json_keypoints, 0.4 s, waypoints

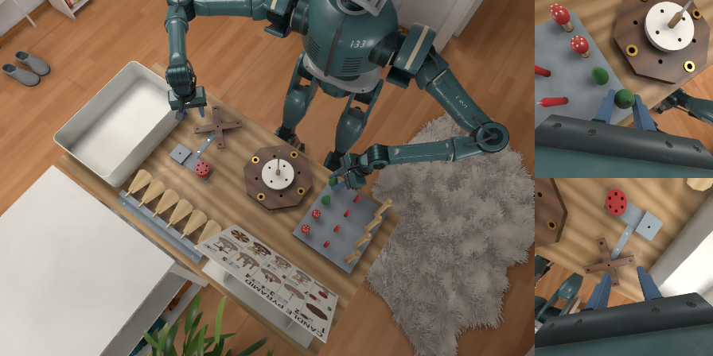R 445 -343 1010, -1 0 -100, 59 -81 -1, 46. L 402 173 892, 30 -40 -87, -80 -60 1, 31. Base. Camera 889 176 2078, -31 -17 -94, -47 89 -1
{"right": {"points": [445.9, -343.5, 1129.5, 425.9, -316.6, 1009.7, 464.6, -369.5, 1009.3]}, "left": {"points": [366.4, 221.7, 996.3, 381.7, 158.2, 892.5, 422.1, 188.7, 892.1]}, "base": [0.0, 0.0, 0.000]}

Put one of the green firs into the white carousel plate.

{"right": {"points": [446.1, -343.6, 1129.3, 426.1, -316.8, 1009.5, 464.7, -369.7, 1009.1]}, "left": {"points": [403.8, 118.8, 1012.8, 431.2, 64.4, 908.9, 447.2, 76.5, 908.8]}, "base": [0.0, 0.2, 0.000]}
